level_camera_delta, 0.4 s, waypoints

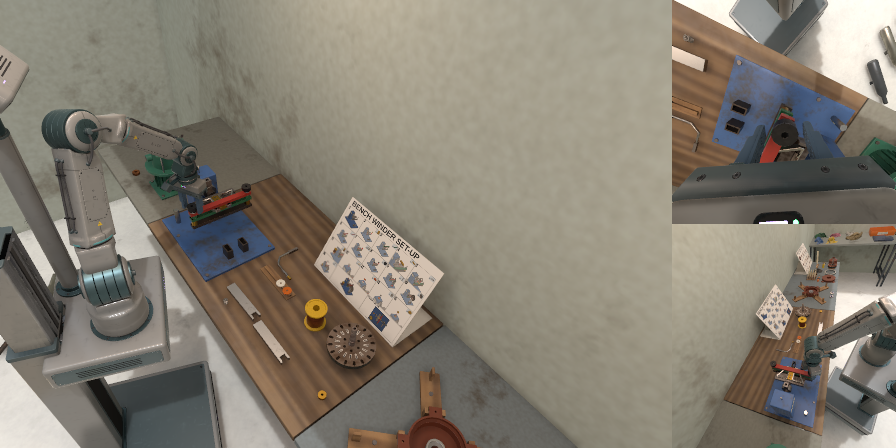R -404 1009 1120, 0 100 0, -93 0 37, 51. Base. Camera 2033, 6 68 73, 100 -9 0

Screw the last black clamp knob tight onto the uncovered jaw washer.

R500499500500405500500 B500500500
